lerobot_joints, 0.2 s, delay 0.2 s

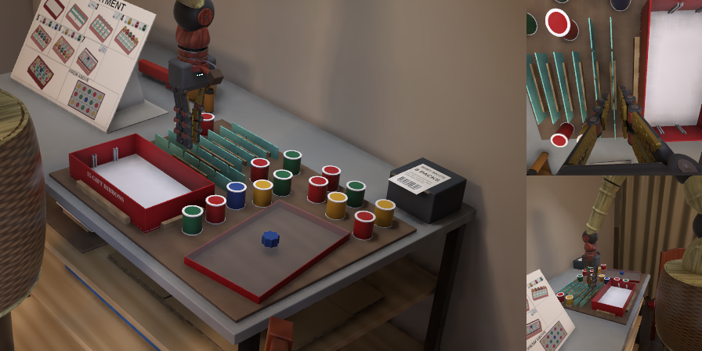R joints 10 28 35 92 0 25 -93, 561 -94 88, -1 0 -100, -99 13 1, 16. Torso joints 331. Base. Camera -626 -1236 913, 69 54 -49, 64 -76 7
{"j1.pos": 10.1, "j2.pos": 28.1, "j3.pos": 34.9, "j4.pos": 91.9, "j5.pos": 0.0, "j6.pos": 25.3, "j7.pos": -92.8, "grip.pos": 12, "t1.pos": 331.0, "forward.pos": 0.0, "left.pos": 0.0, "turn_left.pos": 0.0}

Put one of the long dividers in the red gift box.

{"j1.pos": 9.9, "j2.pos": 31.6, "j3.pos": 36.3, "j4.pos": 90.0, "j5.pos": -0.2, "j6.pos": 21.8, "j7.pos": -92.4, "grip.pos": 0, "t1.pos": 330.9, "forward.pos": 0.2, "left.pos": 0.0, "turn_left.pos": 0.0}
